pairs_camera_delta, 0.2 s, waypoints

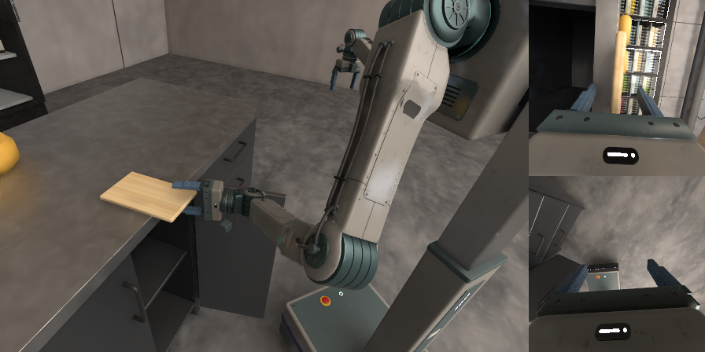R 364 -416 1342, -9 81 58, 89 -19 41, 110. L -236 59 794, -100 -9 -2, 8 -81 -58, 74. Camera 951, 10 -81 -58

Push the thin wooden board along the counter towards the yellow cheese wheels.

R: position x=+0 y=+0 z=-1 rotation rx=+0.1 ry=+0.0 rz=+0.1 | L: position x=+22 y=+2 z=-20 rotation rx=-1.0 ry=+7.5 rz=-2.1 grip=+26
